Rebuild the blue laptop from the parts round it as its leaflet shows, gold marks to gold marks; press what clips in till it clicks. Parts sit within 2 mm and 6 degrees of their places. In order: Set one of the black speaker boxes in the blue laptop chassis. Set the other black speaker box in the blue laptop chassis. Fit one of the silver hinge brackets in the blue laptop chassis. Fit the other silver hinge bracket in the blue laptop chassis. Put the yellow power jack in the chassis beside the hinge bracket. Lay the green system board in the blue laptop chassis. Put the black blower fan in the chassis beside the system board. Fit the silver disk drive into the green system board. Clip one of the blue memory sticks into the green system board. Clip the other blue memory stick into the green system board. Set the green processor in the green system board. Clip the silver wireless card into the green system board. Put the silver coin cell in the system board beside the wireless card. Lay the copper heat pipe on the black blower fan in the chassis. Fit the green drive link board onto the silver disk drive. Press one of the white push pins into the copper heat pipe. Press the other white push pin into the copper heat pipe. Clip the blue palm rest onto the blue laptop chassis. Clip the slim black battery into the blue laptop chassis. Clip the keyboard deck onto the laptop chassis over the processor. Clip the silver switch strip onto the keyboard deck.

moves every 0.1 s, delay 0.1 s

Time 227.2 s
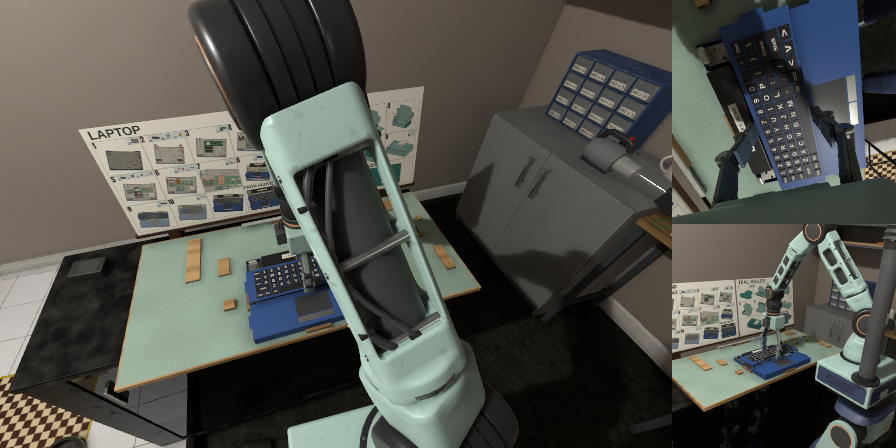C546 R485652358501600500529499404091e496515303

R500501500
R500501500
R501502499
hold
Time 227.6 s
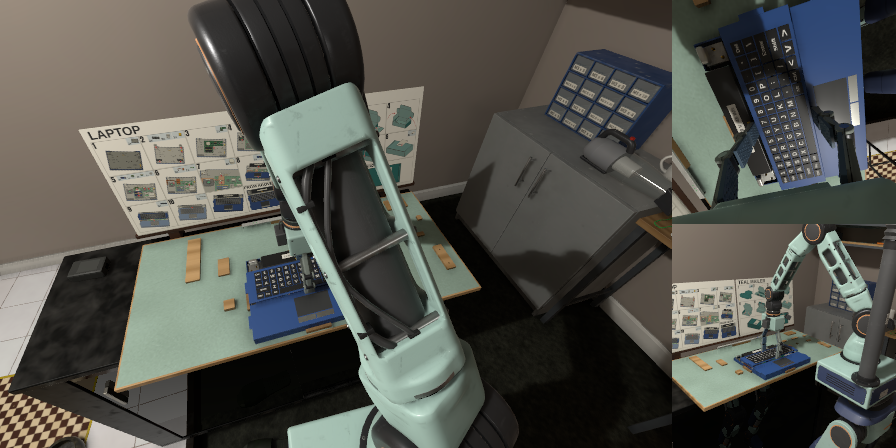C546 R485653358501600500529499404091e496515304

R500501499
hold
R500501500
hold
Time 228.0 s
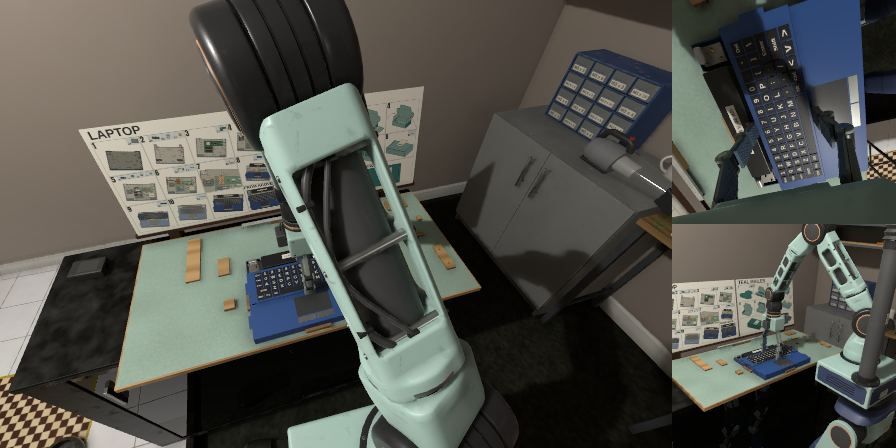C546 R486654358501600500528499404091e495515304

R500500500
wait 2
R500501500500500499510
R500501500500500499506
hold
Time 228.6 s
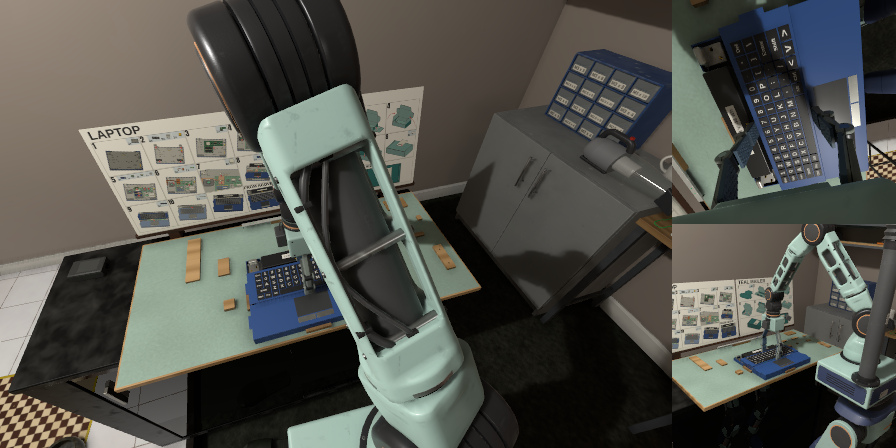C546 R486654358501600499528499404094e495516304

hold
hold
hold
R500496500
R500492500
